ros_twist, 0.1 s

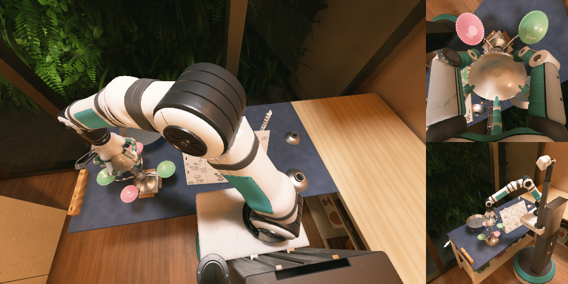R 340 491 303, -2 0 -100, 100 -8 -2, 97, tips 0 -61 147, 54 -18 146, 32 44 146, -32 44 146, -54 -18 146. Base. Camera 9 180 896, 52 -8 -85, -14 -99 0

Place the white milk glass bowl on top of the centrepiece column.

twist: {linear: {x: 0.000, y: 0.000, z: 0.000}, angular: {x: 0.00, y: 0.00, z: 0.00}}
gripper: {position: 0.095}
thumb: {thumb_x: 0.000, thumb_y: -0.023, thumb_z: 0.000}
index: {index_x: 0.045, index_y: -0.017, index_z: 0.011}
middle: {middle_x: 0.036, middle_y: 0.043, middle_z: 0.008}
ring: {ring_x: -0.035, ring_y: 0.043, ring_z: 0.009}
little: {little_x: -0.050, little_y: -0.022, little_z: 0.011}
cmd_vel: {linear: {x: 0.000, y: 0.000}, angular: {z: 0.00}}
